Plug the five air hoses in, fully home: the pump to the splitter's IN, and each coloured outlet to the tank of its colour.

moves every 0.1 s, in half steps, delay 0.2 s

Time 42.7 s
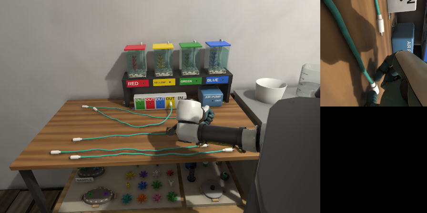C530 R545621410566574506492500600008t517531606i518564608m507543574r490540566l478539559e576571333

Rt500502500i500495500
Rt500503500i500495500
Rt500503500i500495500
Rt501500500i500499500
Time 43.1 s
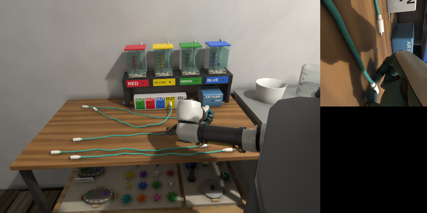C530 R545620410566574506492500600004t517533606i518560608m507543574r490540566l478539559e576571333

Rt501502498i501497498m500500499r500500499l501500499
Rt501504497i501495497m500500497r500500497l501500497
Rt501505497
R501500497t500505498i501494497m500500497r500500497
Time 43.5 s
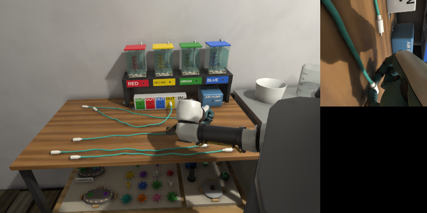C530 R545620410566575506492500600003t517533606i518558608m507543574r490540566l479539559e576571333

Rm500500497r500500497l500500498
R501498497m500500497l500500498
Rm500500497r500500497l500501498
R501496497m500500497r499500497l501501498
R501494497t500503499i501495499m500500497l500501498
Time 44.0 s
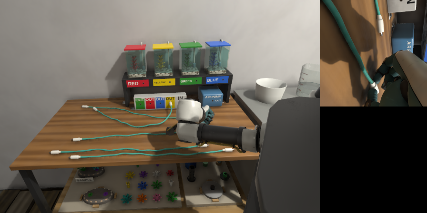C530 R545620410566575505492500600002t518534606i518558607m507544569r491540561l479539555e576571333

R501492497t500502499i500497499m500500497r500501498
R501490497m500501499r500502499
R499484498r500502500
R499478498m500500501r500501501l500500501
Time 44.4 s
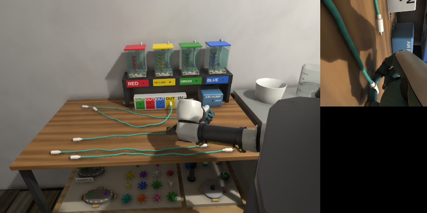C530 R545620410567574505492500600002t517534606i518558608m507544565r490541558l478541553e577571333

R499474498
R502474499
R500482500
R499490498
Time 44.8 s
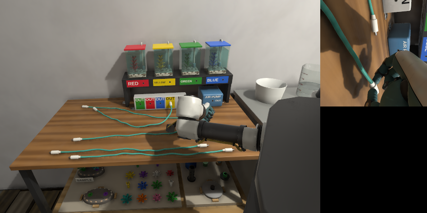C530 R545617410567574505492500600002t518534606i518558608m507544566r490542559l478541553e577571333

hold
R499496498
hold
R503492505499496498500t500504498i501495497m500500501
R509482513494486499500t501507497i502492496m500501500
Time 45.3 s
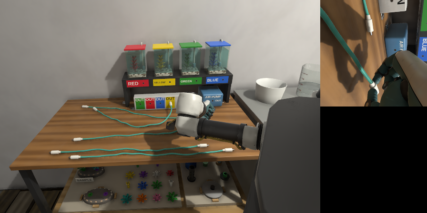C530 R545615410567574505492500600002t517534606i518558608m507544566r490542559l478541554e577571333

R515478521492476498500t501508496i502491495m500501499r499500499l500501499
R519480528490468500500t501509496m500501498r499501498l500501498
R520486530487464499500i501491495m500500498
R522490531486462497500m500500498r500501498
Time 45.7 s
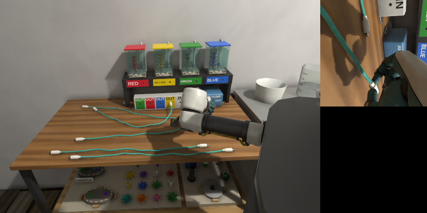C530 R547612413566574510481504598002t518534606i519557608m507545565r490542558l478541553e581571334

R520492532488460496500
R519494531488460496500t501510495i502490494
R518494529489462495500t501512494i503488493
R518496529489462495500t501511495m500500499l500500499
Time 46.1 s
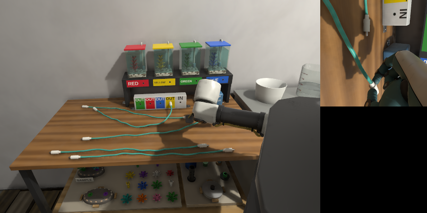C530 R552611421563574522453514587002t518534606i518558608m507545563r490543556l478542552e595569340

R515496529491462497500t500509496i500491495
R515496529491460497500
R514498527493460497500t503508497
R511498526493460497500
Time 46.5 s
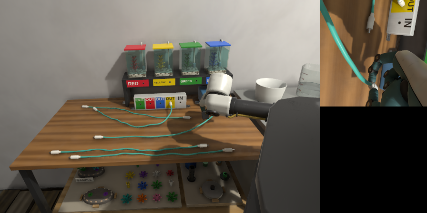C530 R555610428558574533432522570001t516535606i521557608m507545562r490543556l478542551e606565347

R510500525495460496500
R508498526495460496500
R507500524496460498500
R505500525497460499500
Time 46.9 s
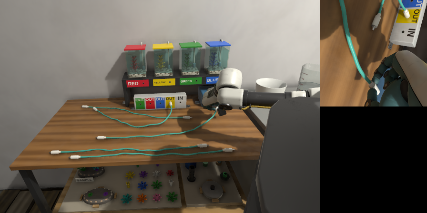C530 R557611433550574544418526551002t518534607i519557608m507545562r490543556l478542551e614560353

R504502524496460501500
R504502524496458501500
R503502525496458501500
R502502528498460501500
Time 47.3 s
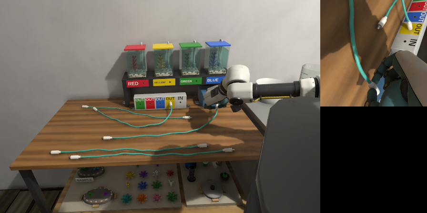C530 R557611438537576554407527526002t518534607i519557608m507545562r490543556l478542551e623552360

R500502532499466503500
R499504534499476503500
R499504530498486501500
R499500516498494501500
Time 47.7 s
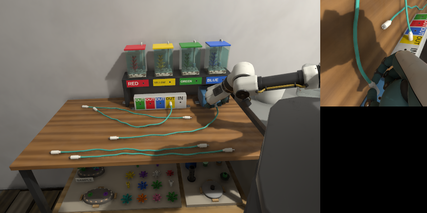C530 R557613446520577561403526499002t518534607i519557608m507545562r490543556l478542551e627543368

hold
hold
hold
hold
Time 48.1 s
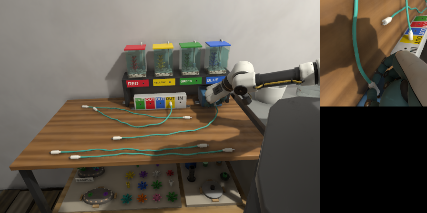C530 R557613448518577561403526496002t518534607i519557608m507545562r490543556l478542551e626543370

R498498497
R498500497
hold
hold
hold
